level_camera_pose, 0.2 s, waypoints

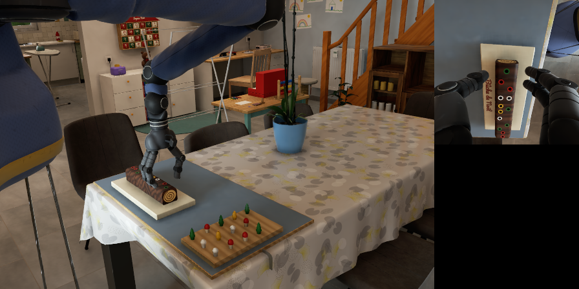R -204 544 1214, 2 100 -4, -78 -1 -62, 73, tips 0 -48 177, 15 47 178, -15 47 178. Camera 670, -1 34 94, 100 4 0
R449636553502600496422499438073t500500500i500500500m500500500

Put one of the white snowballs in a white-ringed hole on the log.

R449636553502600496422499438077t500497501i500503501m500503501
